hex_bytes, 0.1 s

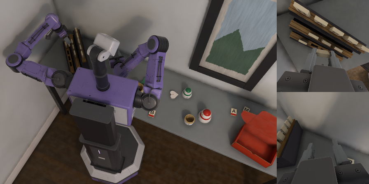R -131 1421 1053, -25 36 90, 96 0 27, 50. L -455 1418 1162, 22 97 6, 59 -8 -80, 35. Base. Camera 1595, 2 88 48, 100 -2 0

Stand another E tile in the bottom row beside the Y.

8008008008008008007807997C18C28048458EAFFF800800800
